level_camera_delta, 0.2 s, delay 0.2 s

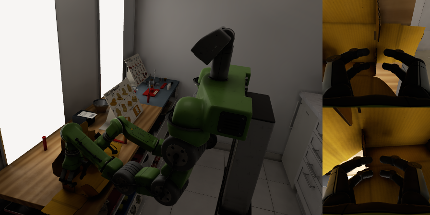R -309 773 1064, -60 80 6, -24 -11 -96, 14, tips 18 -15 131, 18 15 131, -18 15 131, -18 -15 131. L -326 773 864, 0 100 0, -33 0 -94, 28, tips 18 22 131, 18 -22 131, -18 -22 131, -18 22 131. Base. Camera 848, 3 40 92, 100 -8 0

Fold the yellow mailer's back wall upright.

R500506501499500500504t500496503i500500500m500500500r500499501 L500542500500500500502t500501500i500499500m500499500r500501500 B500500500
